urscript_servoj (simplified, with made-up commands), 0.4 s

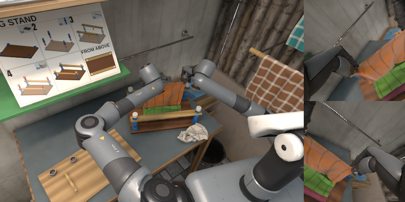R joints 52 41 -41 97 31 -79 52, 702 -138 1037, 13 0 -99, 99 -2 13, 0, tips 15 47 123, 24 54 126, 6 53 127, -13 48 121. L joints 76 49 -73 93 49 -60 64, 715 67 1035, 13 -2 -99, -98 13 -13, 0, tips 16 -40 124, 24 -51 125, 6 -49 125, -13 -48 121. Torso joints 659. Base. Camera -51 303 1730, 66 -23 -71, -27 -96 7
right: servoj([0.9158, 0.7188, -0.7208, 1.6849, 0.5467, -1.3707, 0.9162])
right: rq_move(255)
right: set_thumb([0.015, 0.047, 0.123])
right: set_index([0.024, 0.054, 0.126])
right: set_middle([0.006, 0.053, 0.127])
right: set_ring([-0.013, 0.048, 0.121])
left: servoj([1.3345, 0.8466, -1.2724, 1.6151, 0.8539, -1.0545, 1.1106])
left: rq_move(255)
left: set_thumb([0.016, -0.040, 0.124])
left: set_index([0.024, -0.051, 0.125])
left: set_middle([0.006, -0.049, 0.125])
left: set_ring([-0.013, -0.048, 0.121])
set_torso([0.659])
set_base([0.000, 0.000, 0.0000])

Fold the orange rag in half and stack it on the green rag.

right: servoj([0.8518, 0.7438, -0.7252, 1.7757, 0.4877, -1.3662, 0.9521])
right: set_thumb([0.021, 0.077, 0.108])
right: set_index([0.023, 0.034, 0.116])
right: set_middle([0.006, 0.040, 0.119])
right: set_ring([-0.012, 0.049, 0.121])
left: servoj([1.3073, 0.9059, -1.3026, 1.7171, 0.7804, -1.0267, 1.1781])
left: set_thumb([0.021, -0.071, 0.108])
left: set_index([0.022, -0.031, 0.116])
left: set_middle([0.006, -0.039, 0.119])
left: set_ring([-0.013, -0.049, 0.121])
set_torso([0.657])
set_base([0.000, 0.000, 0.0002])
